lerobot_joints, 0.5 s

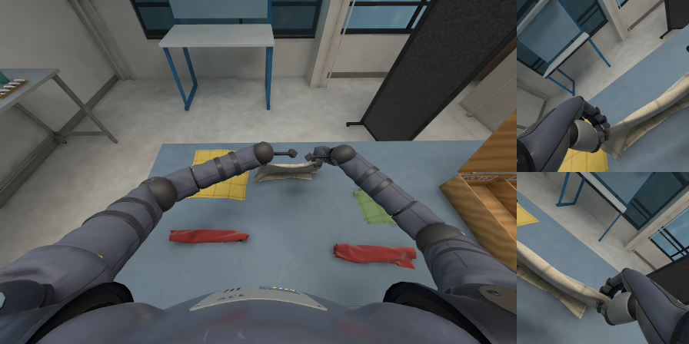R joints 31 40 -42 92 26 -59 36, 601 -256 104, 4 0 -100, 100 3 4, 0, tips 16 44 122, 21 58 125, 4 58 125, -13 53 122, -27 56 109. L joints 53 9 -73 80 16 -76 70, 595 -26 123, 4 0 -100, -100 -2 -4, 0, tips 15 -44 122, 21 -56 125, 4 -55 124, -12 -51 122, -27 -53 109. Torso joints 834. Base. Head 0 54. Camera 123 0 715, 58 0 -81, 0 -100 0
{"right_j1.pos": 31.0, "right_j2.pos": 39.6, "right_j3.pos": -41.7, "right_j4.pos": 91.6, "right_j5.pos": 26.5, "right_j6.pos": -59.0, "right_j7.pos": 36.3, "right_grip.pos": 0, "right_thumb_x.pos": 16.3, "right_thumb_y.pos": 44.0, "right_thumb_z.pos": 121.7, "right_index_x.pos": 20.9, "right_index_y.pos": 58.2, "right_index_z.pos": 124.8, "right_middle_x.pos": 3.7, "right_middle_y.pos": 57.6, "right_middle_z.pos": 124.7, "right_ring_x.pos": -12.7, "right_ring_y.pos": 53.3, "right_ring_z.pos": 121.9, "right_little_x.pos": -27.1, "right_little_y.pos": 55.9, "right_little_z.pos": 109.1, "left_j1.pos": 52.6, "left_j2.pos": 9.4, "left_j3.pos": -73.5, "left_j4.pos": 79.8, "left_j5.pos": 15.9, "left_j6.pos": -75.9, "left_j7.pos": 70.0, "left_grip.pos": 0, "left_thumb_x.pos": 15.4, "left_thumb_y.pos": -43.9, "left_thumb_z.pos": 122.2, "left_index_x.pos": 21.2, "left_index_y.pos": -55.9, "left_index_z.pos": 125.4, "left_middle_x.pos": 3.9, "left_middle_y.pos": -54.7, "left_middle_z.pos": 124.0, "left_ring_x.pos": -12.5, "left_ring_y.pos": -50.8, "left_ring_z.pos": 121.9, "left_little_x.pos": -27.2, "left_little_y.pos": -52.7, "left_little_z.pos": 109.2, "t1.pos": 834.1, "forward.pos": 0.0, "left.pos": 0.0, "turn_left.pos": 0.0, "pan.pos": 0.0, "tilt.pos": 54.3}

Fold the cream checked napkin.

{"right_j1.pos": 31.0, "right_j2.pos": 40.4, "right_j3.pos": -41.4, "right_j4.pos": 93.3, "right_j5.pos": 26.8, "right_j6.pos": -60.3, "right_j7.pos": 36.6, "right_grip.pos": 0, "right_thumb_x.pos": 16.9, "right_thumb_y.pos": 51.7, "right_thumb_z.pos": 118.8, "right_index_x.pos": 20.8, "right_index_y.pos": 51.8, "right_index_z.pos": 122.7, "right_middle_x.pos": 3.8, "right_middle_y.pos": 55.0, "right_middle_z.pos": 123.6, "right_ring_x.pos": -12.7, "right_ring_y.pos": 53.2, "right_ring_z.pos": 121.8, "right_little_x.pos": -27.0, "right_little_y.pos": 55.9, "right_little_z.pos": 109.1, "left_j1.pos": 52.8, "left_j2.pos": 9.9, "left_j3.pos": -73.1, "left_j4.pos": 81.7, "left_j5.pos": 16.1, "left_j6.pos": -77.6, "left_j7.pos": 70.1, "left_grip.pos": 0, "left_thumb_x.pos": 16.8, "left_thumb_y.pos": -52.5, "left_thumb_z.pos": 118.9, "left_index_x.pos": 20.4, "left_index_y.pos": -48.2, "left_index_z.pos": 122.4, "left_middle_x.pos": 4.0, "left_middle_y.pos": -53.0, "left_middle_z.pos": 123.2, "left_ring_x.pos": -12.5, "left_ring_y.pos": -50.7, "left_ring_z.pos": 121.9, "left_little_x.pos": -27.1, "left_little_y.pos": -52.7, "left_little_z.pos": 109.2, "t1.pos": 834.2, "forward.pos": 0.0, "left.pos": 0.0, "turn_left.pos": 0.0, "pan.pos": -0.1, "tilt.pos": 54.3}
